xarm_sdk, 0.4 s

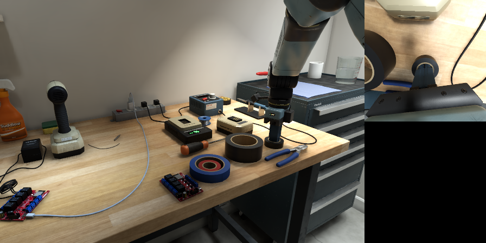R 774 279 16, 0 0 -100, 91 -42 0, 4. Camera -40 363 381, 90 26 -36, 27 -96 -2
arm.set_servo_cartesian([774.3, 278.6, 15.6, -180.0, -0.3, 65.4])
arm.set_gripper_position(33)

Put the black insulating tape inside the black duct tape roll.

arm.set_servo_cartesian([772.2, 280.5, 55.2, -179.9, -0.3, 65.4])
arm.set_gripper_position(72)
